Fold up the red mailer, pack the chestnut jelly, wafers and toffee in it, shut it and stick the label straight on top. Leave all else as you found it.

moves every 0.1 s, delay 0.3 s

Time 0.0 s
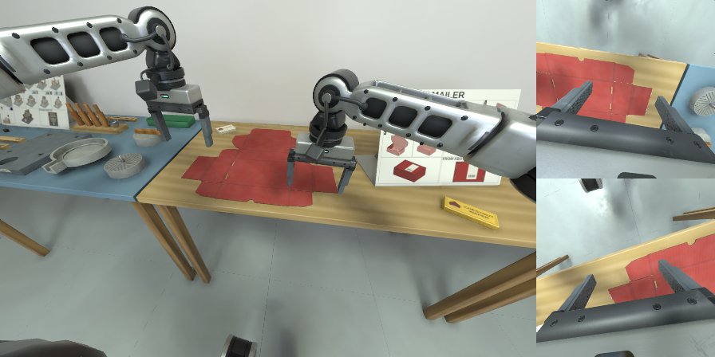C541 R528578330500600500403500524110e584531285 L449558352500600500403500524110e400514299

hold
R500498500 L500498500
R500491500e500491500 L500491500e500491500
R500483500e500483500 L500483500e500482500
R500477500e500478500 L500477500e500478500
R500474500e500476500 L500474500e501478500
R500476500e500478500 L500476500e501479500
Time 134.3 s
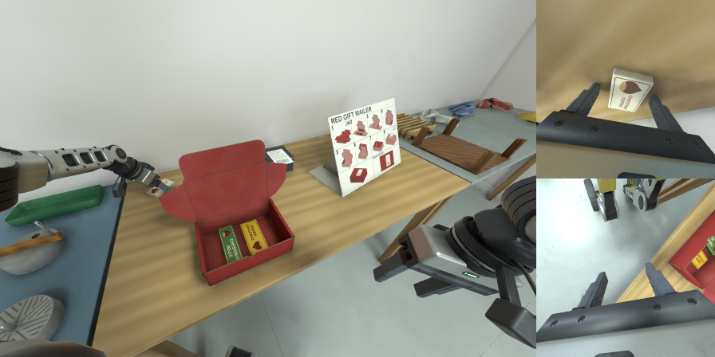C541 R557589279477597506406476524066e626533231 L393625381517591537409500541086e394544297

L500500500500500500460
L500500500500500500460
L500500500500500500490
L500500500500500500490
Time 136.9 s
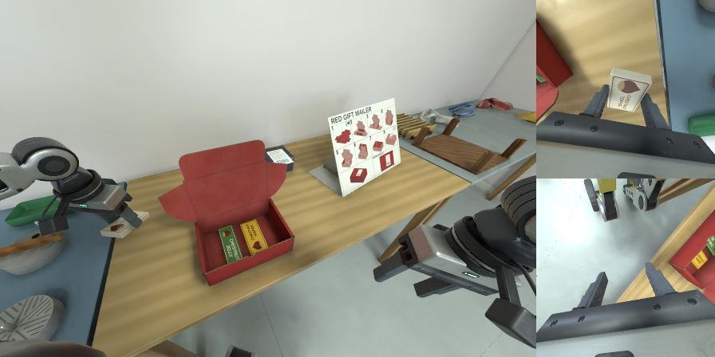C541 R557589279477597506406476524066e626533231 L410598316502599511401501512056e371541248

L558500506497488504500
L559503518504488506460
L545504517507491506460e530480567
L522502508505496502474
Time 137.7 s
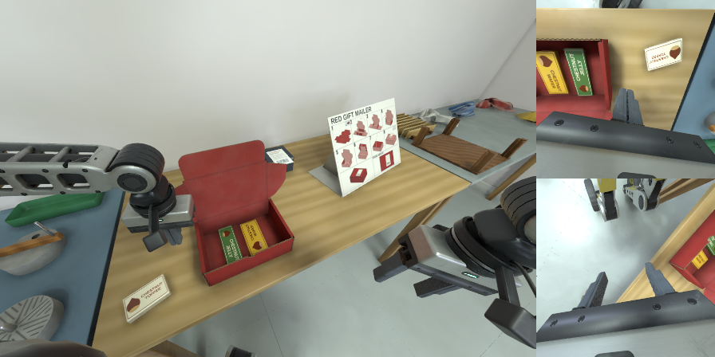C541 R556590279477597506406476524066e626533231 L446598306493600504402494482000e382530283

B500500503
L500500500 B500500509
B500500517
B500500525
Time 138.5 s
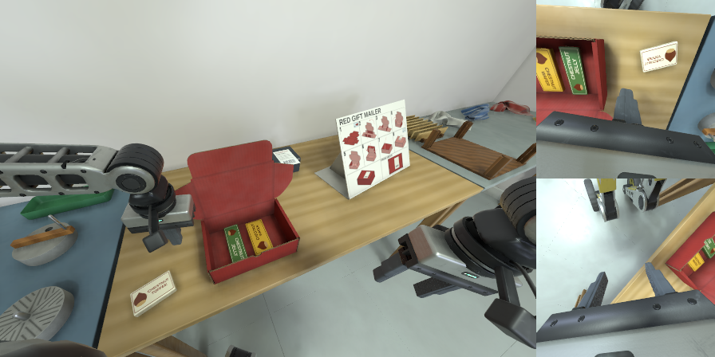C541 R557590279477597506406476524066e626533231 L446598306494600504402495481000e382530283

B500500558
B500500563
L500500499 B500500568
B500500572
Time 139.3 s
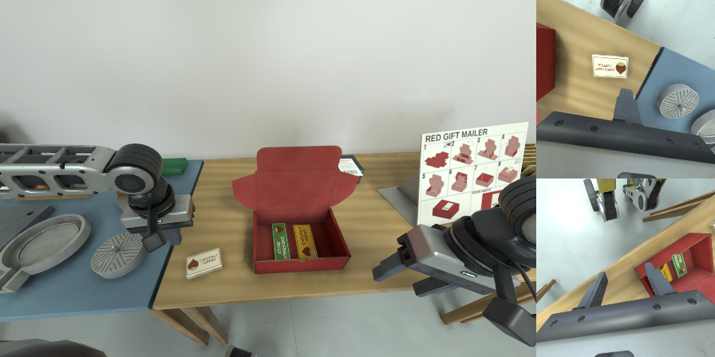C541 R556590280477597506406476524066e626533232 L446598306494600504402495481000e382531282

B500500582
B500500583
B500500582
B500500581
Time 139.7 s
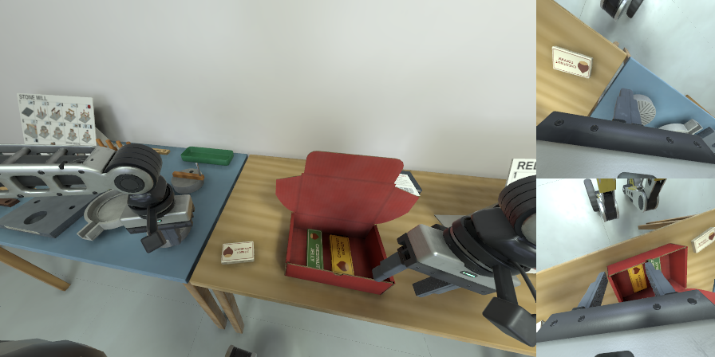C541 R556590279477597506406476524066e626533232 L446598306494600504402495481000e381531282

B500500578
B500500575
B500500572
B500500568
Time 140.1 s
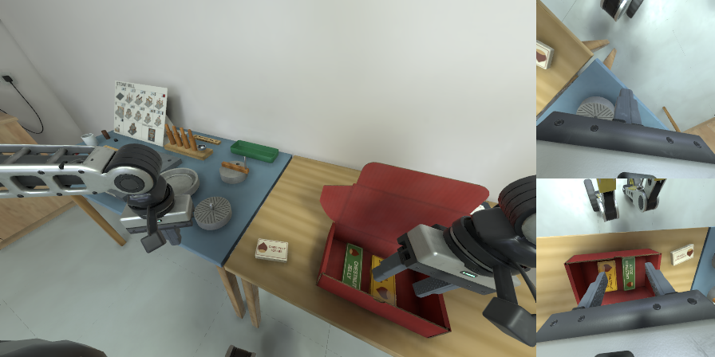C541 R556590279477597506406476524066e626533232 L446598306494600504402495481000e381531282

B500500563
L501500500 B500500558
B500500552
B500500545
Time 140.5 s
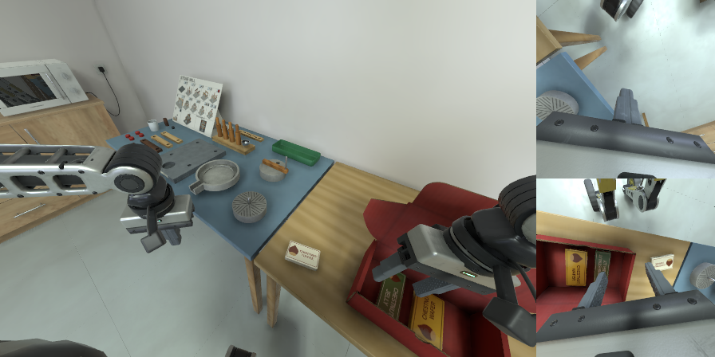C541 R556590279477597506406476524066e626533235 L446598306494600504402495481000e380531279

B500500539
B500500532
B500500524
R501500499 B500500517
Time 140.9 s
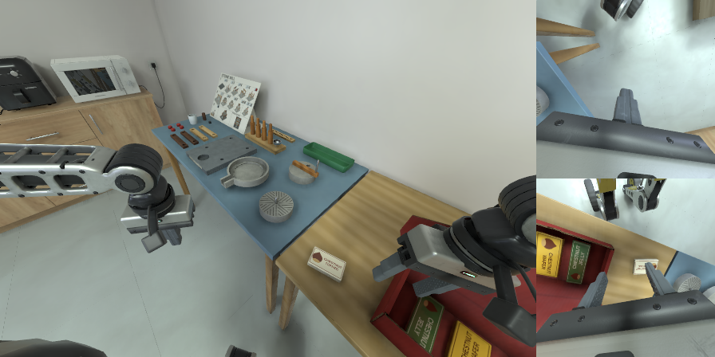C541 R556590279477597506406476524066e626533234 L446598306494600504402495481000e381531281

L501500501 B500500510
B499500505
B496500511
B491500524
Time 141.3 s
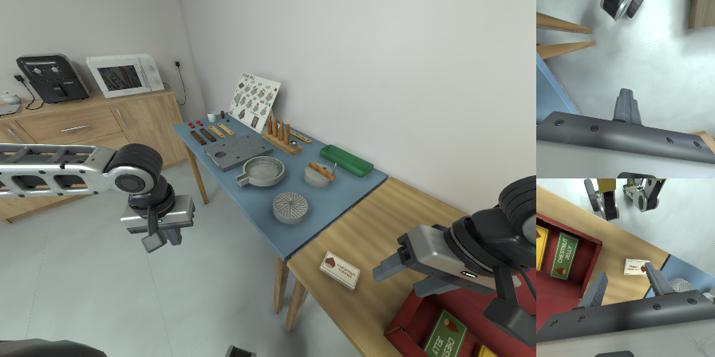C541 R557590279477597506406476524066e626533232 L446598306494600504402495481000e382531282

L499500499 B486500538
B482499549
R499500500 L499500499 B478499559
B475498566
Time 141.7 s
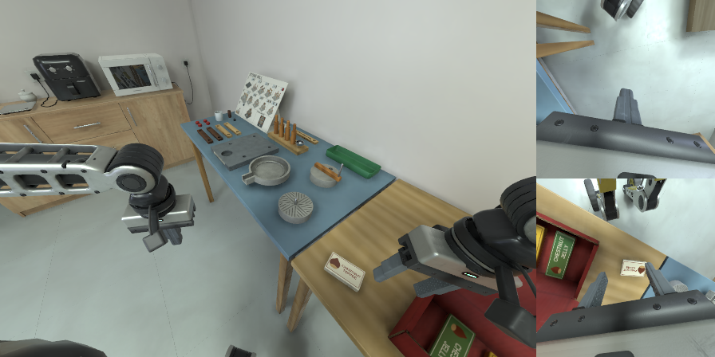C541 R557590279477597506406476524066e626533233 L446598306494600504402494481000e380530280

B474498571
B473498574
R500500501 L500500500 B473498574
B474498571
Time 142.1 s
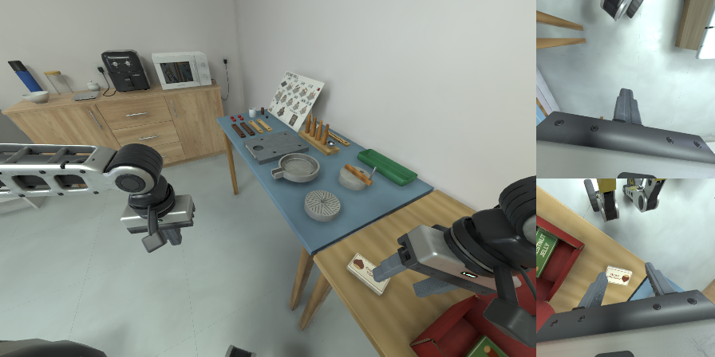C541 R556590279477597506406476524066e626533232 L446598306494600504402495481000e382531282

B476499566
R501500500 B479499559
B482499549
B486499537
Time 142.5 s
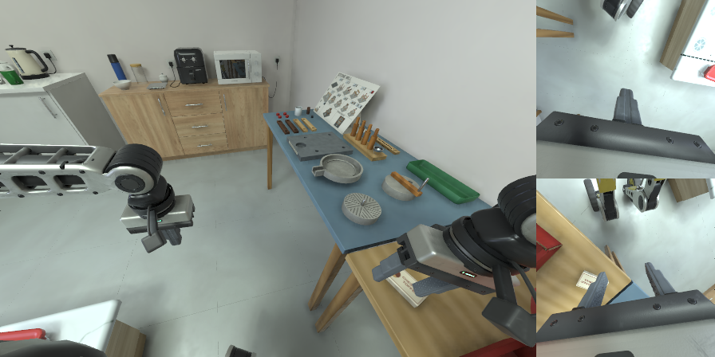C541 R556590280477597506406476524066e626533232 L446598306494600504402495481000e382531282

B491500524
R501500500 L501500501 B496500511
B500500499
B501500490
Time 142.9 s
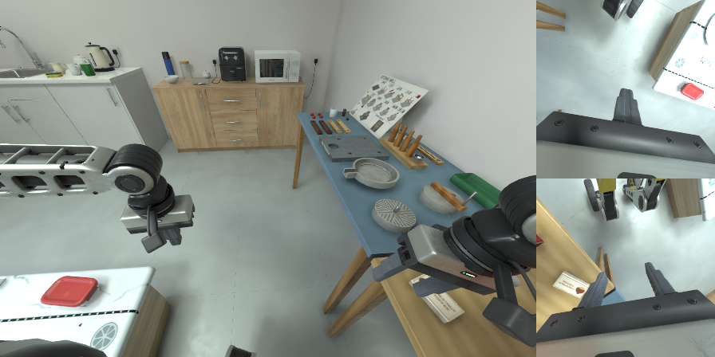C541 R556590280477597506406476524066e626533232 L446598306494600504402495481000e382531282

L501500500 B500500482
R500500499 B499500475
L501500500 B500500467
B500500460
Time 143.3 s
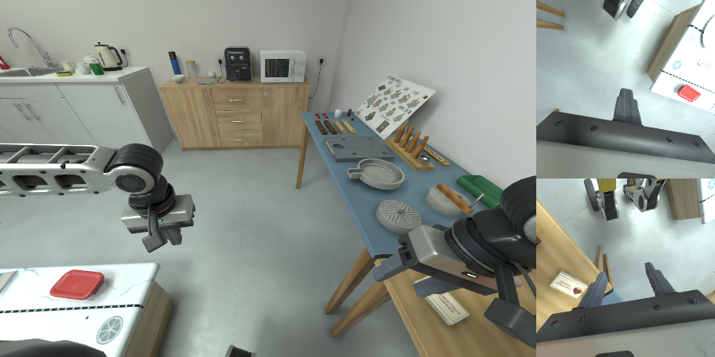C541 R557590279477597506406476524066e626533231 L446598306494600504402495481000e382531282

B500500453
B500500447
B500500441
B500500435
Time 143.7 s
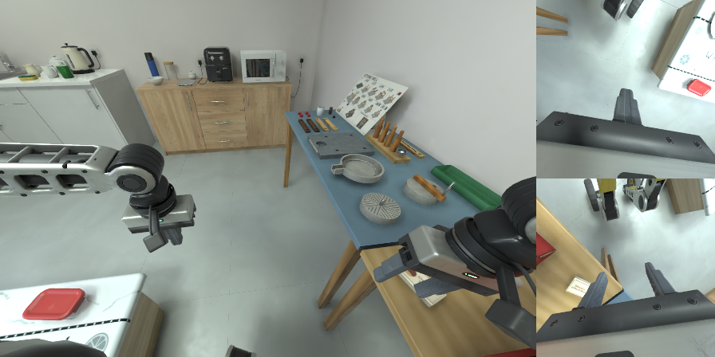C541 R557590279477597506406476524066e626533231 L446598306494600504402495481000e382530283

R501500499 B500500431
B500500427
L501500501 B500500423
B500500420
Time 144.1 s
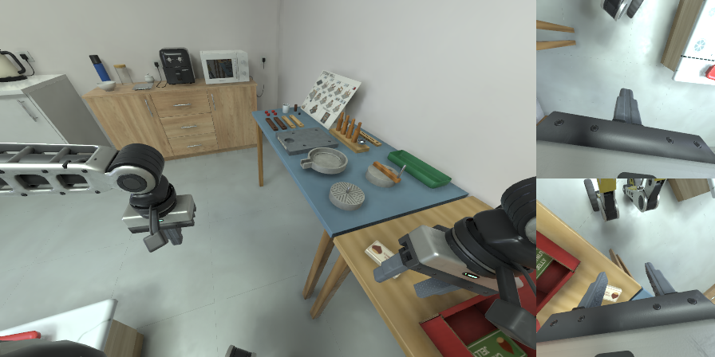C541 R557590279477597506406476524066e627533227 L446598306494600504402495481000e384530286

B500500419
B500500418
B500500418
B500500418
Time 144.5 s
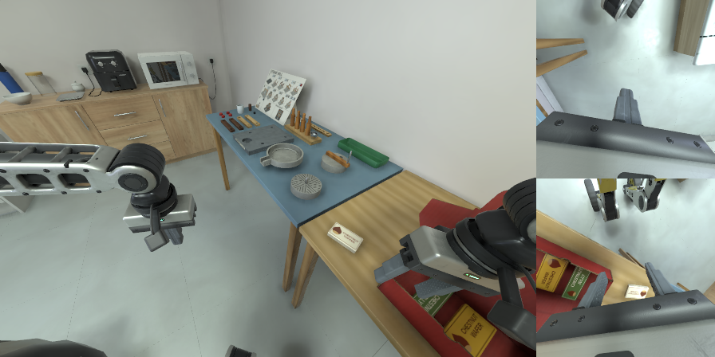C541 R557590279477597506406476524066e626533231 L447598306494600504402494481000e382530283

B500500419
B500500421
B500500424
B500500428
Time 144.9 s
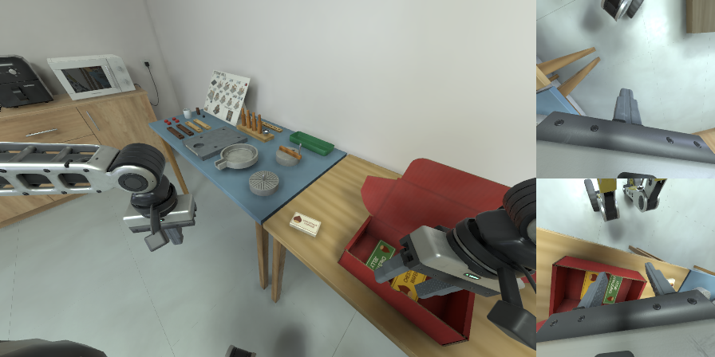C541 R557590279477597506406476524066e626533231 L447598306494600504402494481000e382530283

B500500432
B500500436
B500500442
L499500499 B500500448
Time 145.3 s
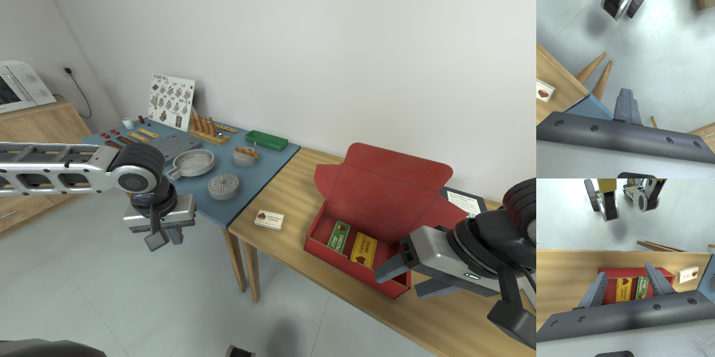C541 R557590279477597506406476524066e626533231 L447598306494600504402494481000e382530283

B500500454
R499500501 B500500461
B500500469
B500500477
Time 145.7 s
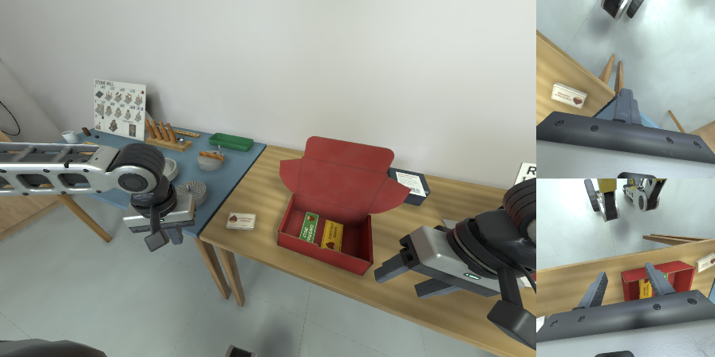C541 R557590279477597506406476524066e626533229 L446598306494600504402494481000e383530285

B500500484
L499500500 B500500492
hold
hold
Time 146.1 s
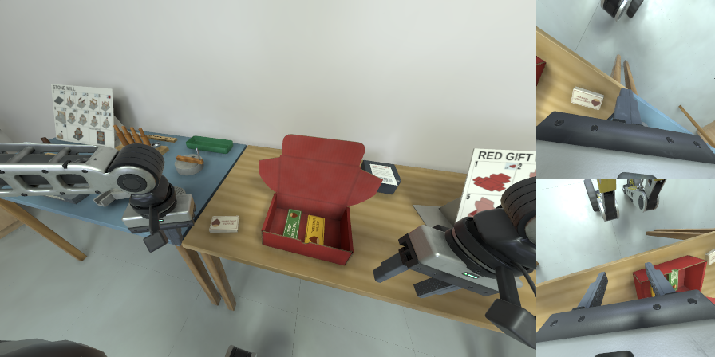C541 R557590279477597506406476524066e626533231 L446598306494600504402494481000e382530283

hold
L501500501500502500500
L504502507500511500500
L507505515500523499540
